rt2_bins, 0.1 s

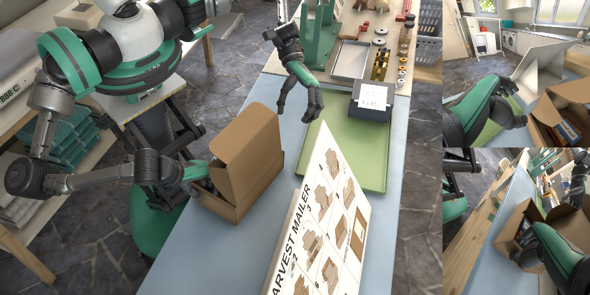R 472 -137 50, 26 6 -96, -20 98 1, 3, tips 15 34 124, 17 52 125, 4 52 125, -12 52 120, -27 51 109. L 532 144 169, 18 -64 -75, -98 -11 -13, 59, tips 15 -9 124, 22 -83 125, 4 -83 125, -12 -84 121, -28 -86 109. Base. Camera 938 -422 784, -54 42 -73, 68 72 -9

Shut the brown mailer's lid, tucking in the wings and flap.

0 128 128 128 128 128 128 255 128 128 128 128 128 128 128 128 128 128 128 128 128 128 128 128 128 128 128 128 128 101 128 128 128 128 128 128 128 128 128 128 128 128 128 128 128 128 128 128
